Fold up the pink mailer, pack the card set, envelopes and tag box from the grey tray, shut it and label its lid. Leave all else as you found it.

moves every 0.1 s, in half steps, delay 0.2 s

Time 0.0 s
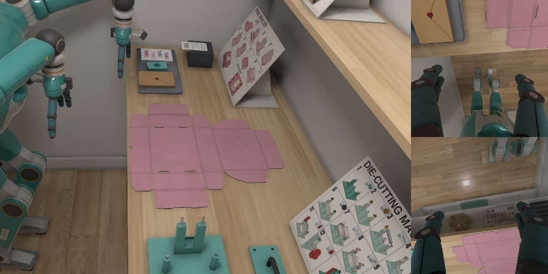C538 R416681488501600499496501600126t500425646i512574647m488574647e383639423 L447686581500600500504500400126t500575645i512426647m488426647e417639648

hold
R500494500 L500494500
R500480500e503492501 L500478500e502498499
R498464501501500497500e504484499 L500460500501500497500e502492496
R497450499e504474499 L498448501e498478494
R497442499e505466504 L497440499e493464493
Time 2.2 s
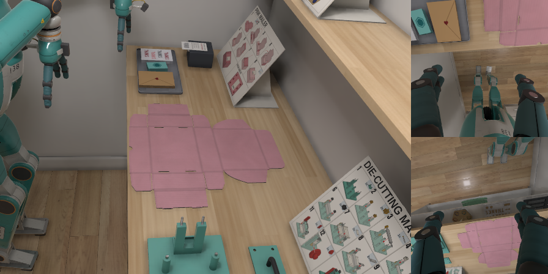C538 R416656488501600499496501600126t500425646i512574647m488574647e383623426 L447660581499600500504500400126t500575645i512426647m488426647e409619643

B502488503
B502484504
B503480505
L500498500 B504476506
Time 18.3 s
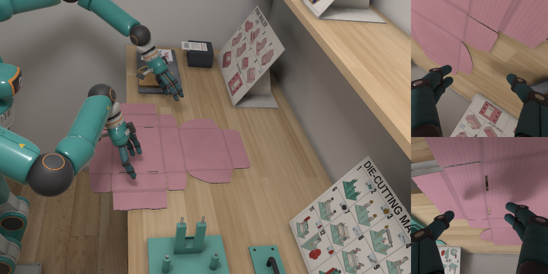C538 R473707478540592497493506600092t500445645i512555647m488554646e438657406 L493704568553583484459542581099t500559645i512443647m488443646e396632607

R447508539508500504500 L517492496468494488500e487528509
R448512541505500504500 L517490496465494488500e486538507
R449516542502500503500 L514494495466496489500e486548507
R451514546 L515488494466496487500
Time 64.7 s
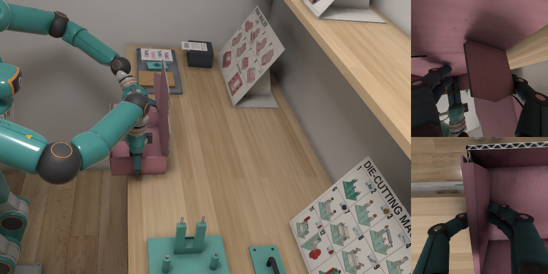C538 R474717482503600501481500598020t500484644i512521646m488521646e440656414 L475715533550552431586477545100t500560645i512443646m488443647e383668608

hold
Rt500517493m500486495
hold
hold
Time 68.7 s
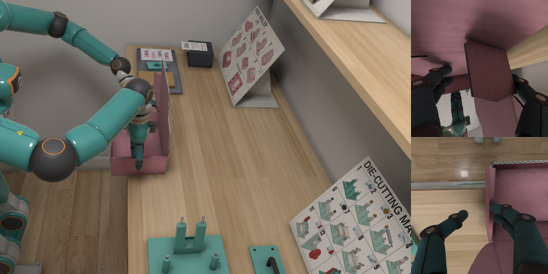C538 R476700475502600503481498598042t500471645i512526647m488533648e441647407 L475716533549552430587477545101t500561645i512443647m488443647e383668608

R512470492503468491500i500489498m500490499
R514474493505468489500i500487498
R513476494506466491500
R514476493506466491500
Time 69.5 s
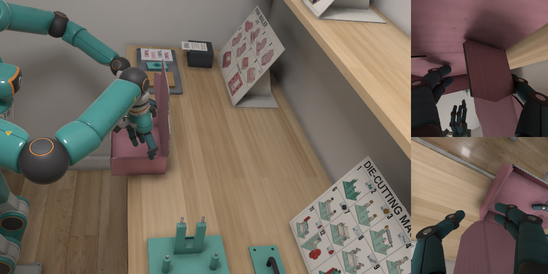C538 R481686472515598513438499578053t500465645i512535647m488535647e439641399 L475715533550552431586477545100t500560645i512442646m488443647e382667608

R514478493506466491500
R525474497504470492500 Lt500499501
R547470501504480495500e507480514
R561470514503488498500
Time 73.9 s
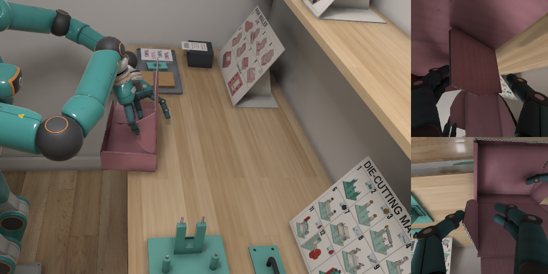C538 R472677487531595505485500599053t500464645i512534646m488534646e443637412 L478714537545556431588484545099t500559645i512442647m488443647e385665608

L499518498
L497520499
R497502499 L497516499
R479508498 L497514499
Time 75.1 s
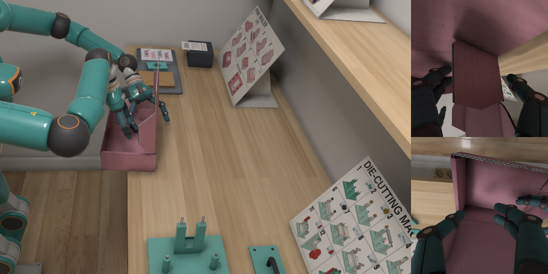C538 R464692498534594502474508596052t500465645i512534646m488534646e444644423 L477717537545556430588486545099t500559645i512443647m488443647e384668607

R542564512495490496500
R548544510 Li500498500
R552528508
R544516504
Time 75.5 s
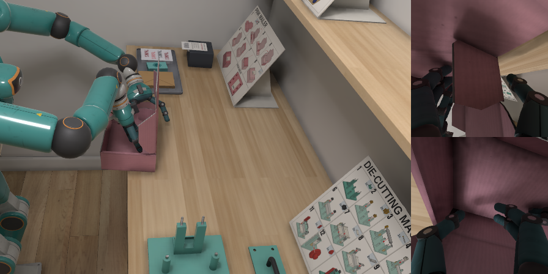C538 R472710503537593499464515592052t500465645i512534646m488534646e443650429 L477717537545556430588486545099t500559645i512443646m488443647e384668607

R534508501
R526502499502496499500 L501512497503496498500
R522498500502492499500 L504510495502492499500
R520500498500490500500t500499500 L504512495502490499500
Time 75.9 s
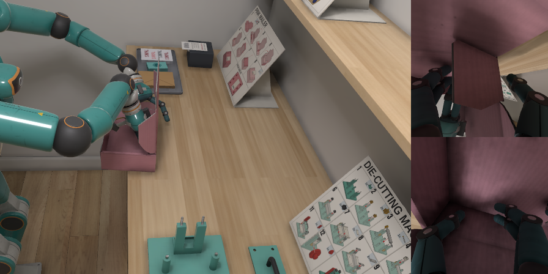C538 R481713504537593499464515592052t500465645i512534646m488534646e442652432 L477717537545556430588486545099t500559645i512443646m488443647e384668607

R522500497500490500500 L505510494503490498500e505488504
R521500495500490500500 L505510494503490498500e507486503
R519500496500490500500 L504510492503492498500e506490501
R513500498 L504510495502494499500i500499501e503496501
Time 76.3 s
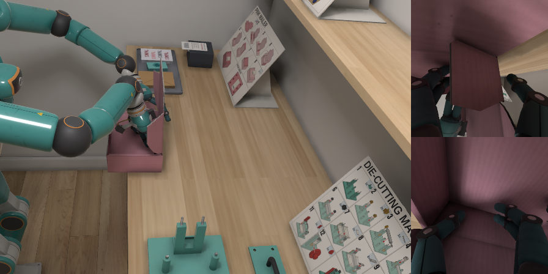C538 R485713504537593502458515590052t500465645i512534646m488534646e443651431 L479717536549556434585486551099t500559645i512442646m488443647e385666607

hold
L499510498
hold
hold
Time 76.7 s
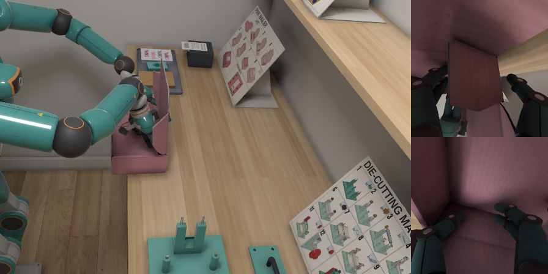C538 R487713503537593504454515588052t500465645i512534646m488534646e443651431 L479717536552556436583486555099t500559645i512442647m488443647e386664608

hold
R490500500502512506500
R482500498506524513500
R478500500509528516500
R479500498507528517500
R479500498507528517500
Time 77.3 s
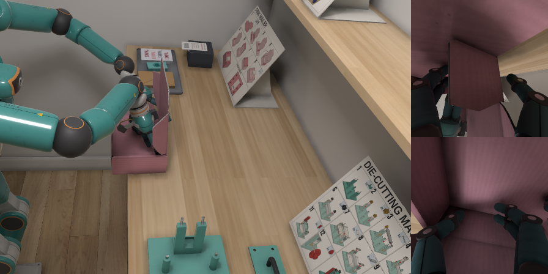C538 R485713503533594503461511592053t500464645i512534646m488534646e443651431 L479717536552556436583486554099t500559645i512442647m488443647e386664608

R479502498506528515500 Li500499500
R480500499506528515500
R477502499506528515500
R471514496504520512500e497508492
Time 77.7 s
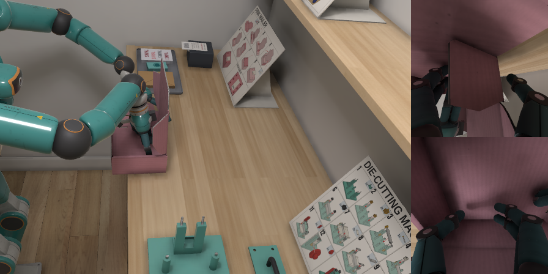C538 R480713503522598502481502598053t500464645i512534646m488534646e442653431 L479717536552556436583486554099t500559645i512442647m488443647e386664608

R469528494503510508500 L499508498
R482530495 L497500502
R493526497 L493488507
R498522501 L492478513i500499500
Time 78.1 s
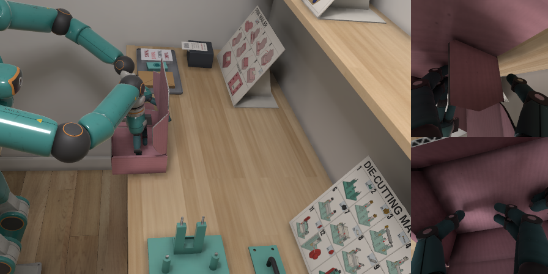C538 R474715502514599503496498600053t500464645i512534646m488534646e442655430 L479717536552556436583486554099t500559645i512442647m488443647e386664608

R499526498 L493476515501500497500
R499528498i500501501 L496488508i500501500
Rt500501501
Rt500502501
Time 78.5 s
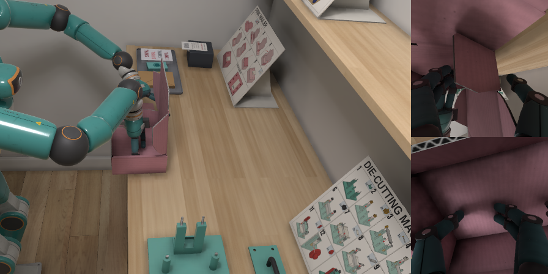C538 R473718502514599503496497600053t500463645i512533646m488534646e441657430 L478713538553556436582484554099t500559645i512442647m488443647e384661610

Ri500502502
hold
hold
Rt500503501 L504498502
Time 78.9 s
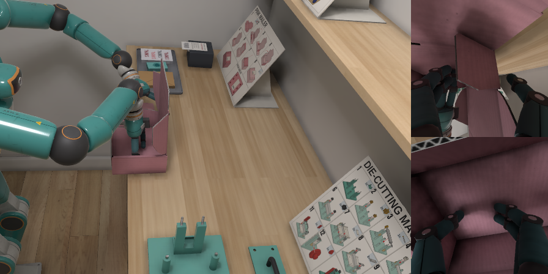C538 R473718502514599503496498600053t500463645i512533646m488534646e441657430 L477713538553556436582484554099t500559645i512442647m488443647e383662610

Ri500503502 L507496503
Ri500503503
Rt500503501 L504498499
Ri500504503
Rt500504501
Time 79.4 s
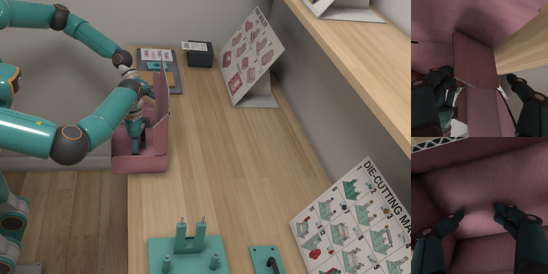C538 R473717502514599503496498600053t500463645i512533646m488534646e441657430 L478712538553556436583484554099t500559645i512442647m488443647e384661610

L500496507t500496500i500504500m500504500
L489474537t500488500i500511500m500512500
Ri500505502 L475454569i500511500e455462536
L472452585501498502500t500492500i500511500m500512500
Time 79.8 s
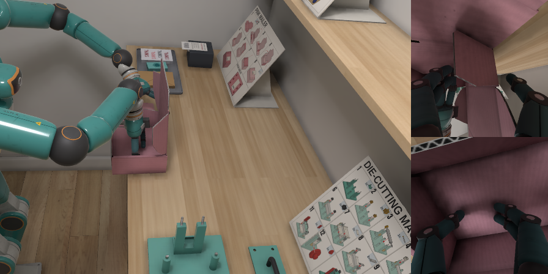C538 R473717502514599503496497600053t500464646i512533647m488534646e441657430 L478712539553556436582484554097t500558645i512443647m488443647e383661611

L474466586499496503500t500496500i500512500m500512500
Rt500504500 L483486563498488508500t500496500i500512500m500512500
L495494538500480514500t500494500i500512500m500512500
Ri500505501 L501498519498474518500t500492500i500512500m500512500
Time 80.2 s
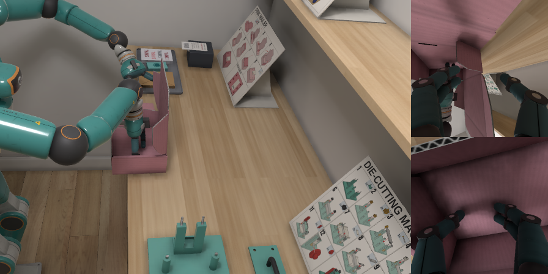C538 R473717502514599503496497600053t500464646i512534647m488534646e441657430 L471703555553557437582485556072t500547646i512457647m488458647e373654618

Ri500506501 L502502510499468520500t500489500i500512500m500512500
Rt500504499 L503504508500468522500t500488500i500513500m500512500
L505504507499468523500t500488500i500513500m500512500
Rt500503500 L505506507499468523500t500488500i500512500m500511500
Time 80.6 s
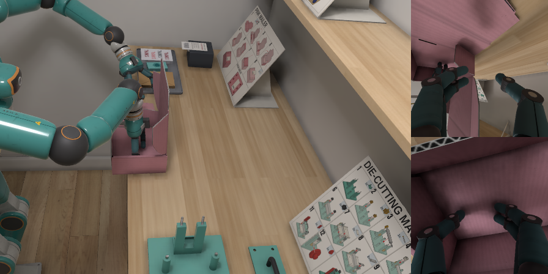C538 R473717502514599503496498600052t500465646i512534646m488534646e441657430 L470702561557565450569496573045t500536646i512474647m488474647e371646620

Ri500505502 L503506505499468523500t500488500i500506500m500506500
L505506507498468521500t500488500i500504500m500504500
L503506508498468521500t500497499i500504499m500504499
L503506508499468523500t500492497i500509497m500509497
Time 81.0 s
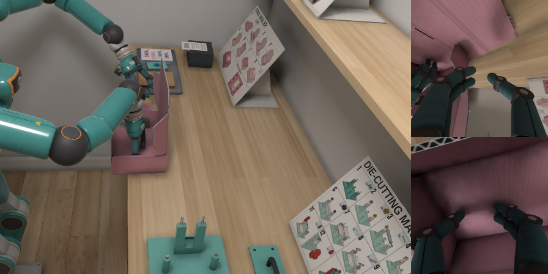C538 R473717502514599503496497600052t500465645i512534646m488534646e441657430 L470703563556574463549506587018t500521646i512486647m488485647e374640619

L505506507499466523500t500498499i500502499m500502499
L505506507499466523500t500492498i500504498m500504498
L506506508500468522500t500500501i500496501m500496501e528492488
L506506508500468522500i500499500m500499500
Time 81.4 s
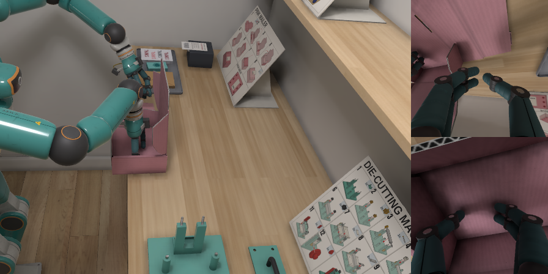C538 R473717502514599503496498600053t500465645i512534646m488534646e441657430 L471704564552581474528512595006t500514644i512491645m488491645e378640618

L505506507499468523500t500497498i500503499m500503499
Ri500505503 L505506507499468523500t500501501i500499501m500499501
L506510501499470520500t500497499i500501500m500501500
Ri500506503 L509526474500480514500t500495499i500503499m500503499
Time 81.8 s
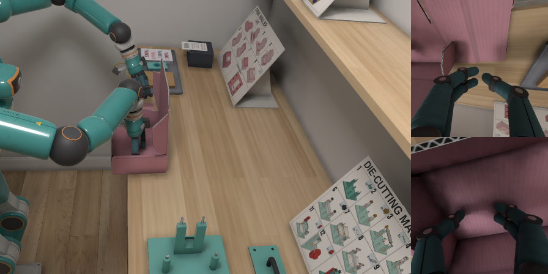C538 R473717502514599503496498600053t500465645i512534646m488534646e441657430 L471705566543589486502514599005t500513644i512491645m488490645e384639615

L511542446500490510500t500501501i500497501m500497501
L502534436498496508500
L490514439500498510500t500504502
Ri500507502 L483504441500500510500
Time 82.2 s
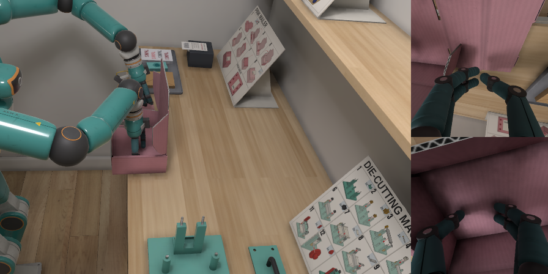C538 R473717502514599504496497600053t500464646i512534647m488534646e441657429 L472710561535594492485514598000t500509643i512492645m488492645e393642609

L485504440498500511500
L492506440499500513500
Rt500504500 L502504440501500512500i500499500
L513504442500500510500e543500453
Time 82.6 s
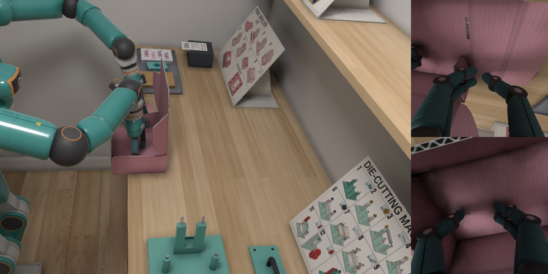C538 R473717502514599504496497600053t500464646i512534647m488534646e441657429 L468712546527596492483513598008t500513645i512488646m488488646e399645603

Ri500508502 L525504449501498509500m500499500
L530502462
L529502475499500503500m500498501
L527502483
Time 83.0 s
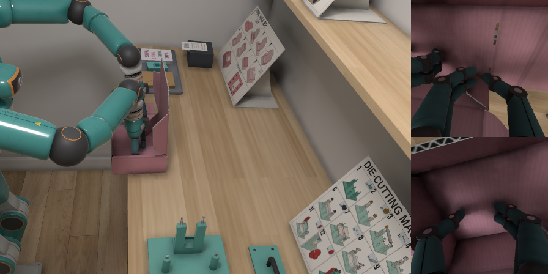C538 R473717502514599504496497600053t500464645i512534647m488534646e441657429 L471712534520598493481511598008t500513645i512488646m488488646e408645594

L527502486
L527502486
Ri500508501 L524494488
L506460498
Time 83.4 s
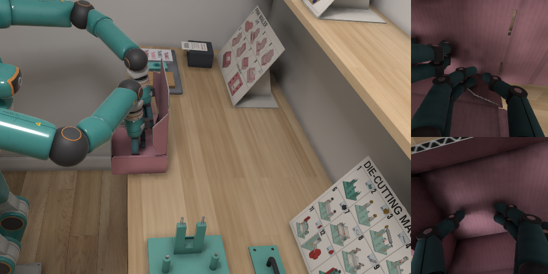C538 R473717502514599504496497600052t500465645i512534647m488534646e441657429 L476712531519598493481511598009t500513645i512487646m488487647e412646587

L485430510
L463432523501500497500
L443456534501500494500m500500499
Ri500507502 L431478545502500492500
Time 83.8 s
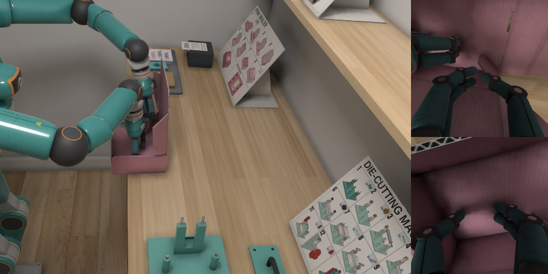C538 R473717502514599503496497600052t500465645i512535646m488534646e441657430 L476702531520598493481511598009t500513645i512487646m488487647e413642587

L422494552500500490500m500501500e433482576
L417502555502500489500
L414502555502500489500
L411506544502502489500
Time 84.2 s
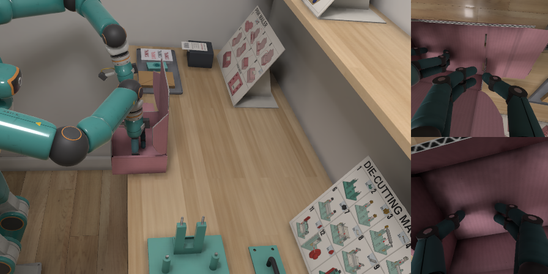C538 R473717502514599503496497600052t500465645i512535646m488534646e441657430 L459697541528596494482511598009t500513645i512487646m488487647e401637602

L410512531502502489500
Rt500502500 L409520519502500489500
Rt500502501 L412528510500500490500
Ri500507503 L435548504500500493500
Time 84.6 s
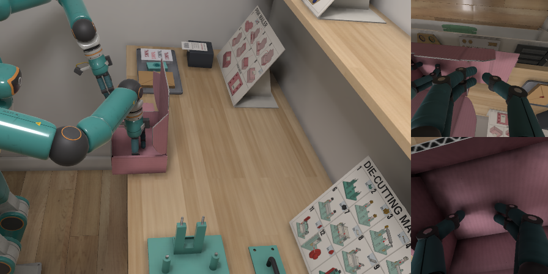C538 R473717502514599503496497600052t500465645i512535646m488534646e441657430 L440698549537593495484511598009t500513645i512487646m488488647e384634615

L462568505501500494500
L488586504
L504592502e504554492
L508562502
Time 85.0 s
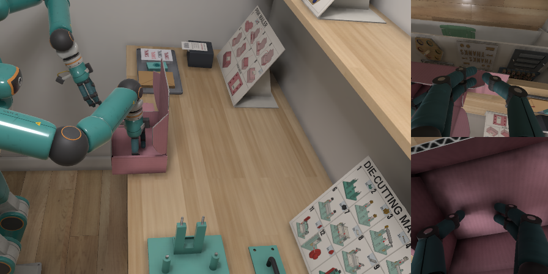C538 R473717502514599503496497600052t500465646i512534647m488534646e441657430 L427710550543590496485512598009t500513645i512487646m488488647e374639620

Ri500508502
hold
Rt500502500
hold
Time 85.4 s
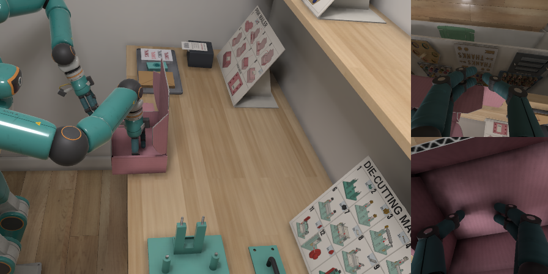C538 R473717502514599503496497600052t500465646i512534647m488534646e441657430 L428720550543590496484512598009t500513645i512487646m488488647e375646619

hold
L503504501
Ri500508501
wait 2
Rt500502500i500508502 L530502511
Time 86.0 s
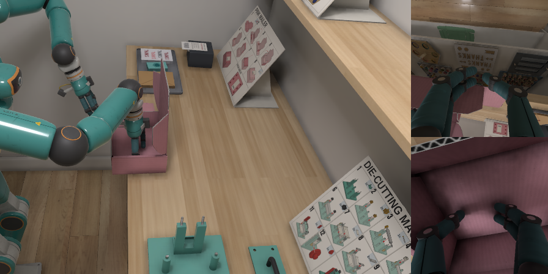C538 R473717502514599503496497600052t500465646i512534647m488534646e441657430 L428720550542590496485512598009t500513645i512487646m488488647e375646618

Ri500508502 L555500520497502502500
L564494519487506506500
L562488516478508510500
L561484507475506517500
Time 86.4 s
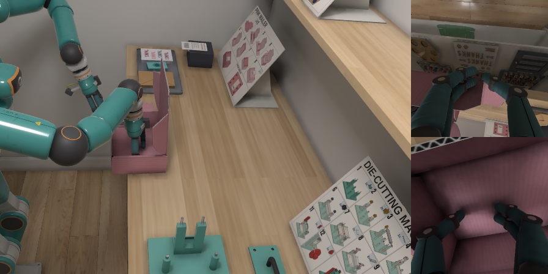C538 R473717502514599503496497600052t500465645i512535646m488534646e441657430 L435720552541591494486513598009t500513645i512487646m488488647e376645618

L561482494480504524500
L560484478488502528500
L558488467496500532500m500499500
L552496456501498529500
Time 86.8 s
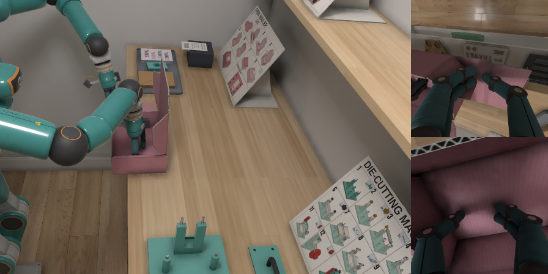C538 R473717502514599503496497600052t500465645i512535646m488534646e441657430 L447716552527594478486526595008t500513645i512487646m488488647e380641617

Rt500501500 L547502448503498525500
L535506442505500521500
L523508438505500518500e563506440
L508510441505500514500e548504450
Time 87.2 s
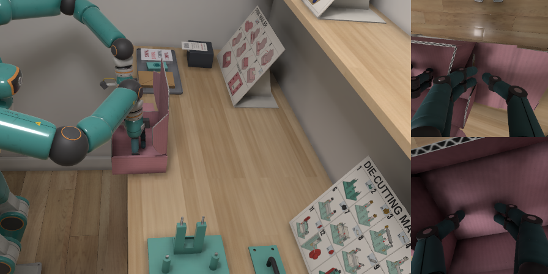C538 R473717502514599503496497600053t500465645i512534646m488534646e441657430 L457715542508597478481523595008t500513645i512488646m488487647e396643606

L497510446502500510500i500499501e533506460
Rt500502501 L489506456502500506500
L486506469i500499501
L482506474499500503500i500499500
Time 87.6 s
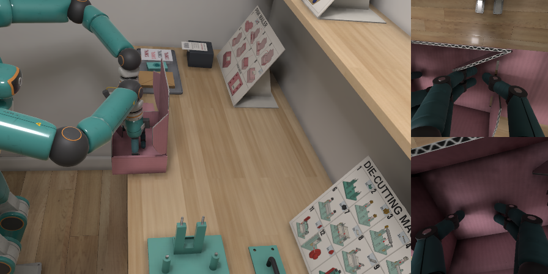C538 R473717502514599504496497600053t500464645i512534646m488534646e441657429 L458717531499598481479519596008t500513645i512488646m488487647e407645594

L483506475
L491504484
hold
Rt500501501
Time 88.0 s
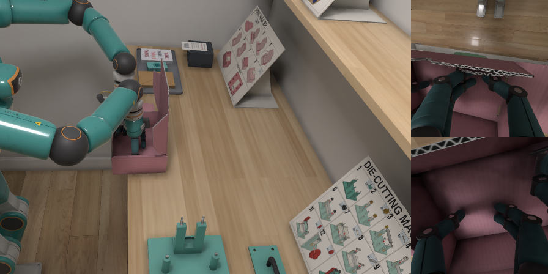C538 R473717502514599503496497600052t500465645i512534646m488534646e441657430 L454717524497598481479518596009t500513645i512487647m488487647e409645592

hold
L501496502t500504500i500494501m500496500
L506472505500502500500t500513500i500483500m500488500
Ri500509503 L511444509502504499500t500520500i500479500m500480500
L515438514503514493500t500517500i500475498m500482500
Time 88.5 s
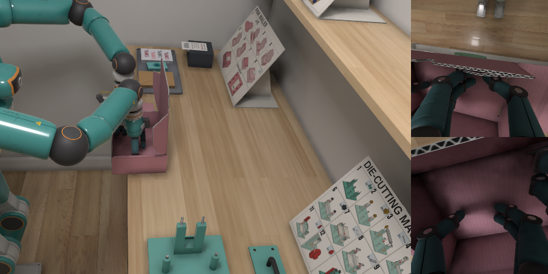C538 R473717502514599503496498600052t500465646i512534646m488534646e441657430 L454716524497598481479518596013t500516645i512486647m488485647e409645592

L517446517504524488500i500478498
Ri500509502 L519454521504530485500i500494500
L519454521504532485500i500504501
Rt500501500 L518456526506532484500t500501500
